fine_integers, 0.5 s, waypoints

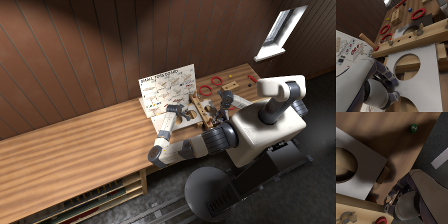R 336 -61 83, -11 70 -71, -31 -70 -64, 6, tips 17 32 124, 15 62 126, 6 44 74, -10 40 66, -21 40 59. L 480 115 78, 6 -9 -99, -49 86 -11, 14, tips 14 -32 124, 21 -61 126, 4 -61 125, -13 -62 122, -27 -64 109. Base. Camera -200 616 1362, 48 -27 -84, -40 -91 6
33588,-6135,8267,-23545,3291,2802,643,1658,3155,12442,1539,6215,12598,617,4381,7397,-979,4035,6598,-2135,3950,5909,48015,11497,7815,-7995,30009,-1602,1352,1363,-3236,12434,2111,-6073,12585,437,-6103,12510,-1266,-6181,12186,-2716,-6385,10942,0,0,0

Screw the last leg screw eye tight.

33546,-6313,8287,-23556,3307,2820,0,1663,3549,12346,1550,5820,12487,605,4373,7366,-981,4038,6588,-2115,3951,5912,47894,11242,7214,-7998,30062,-1666,965,1914,-3631,12387,2110,-6113,12530,437,-6080,12438,-1268,-6177,12189,-2704,-6384,10943,1,-15,-2
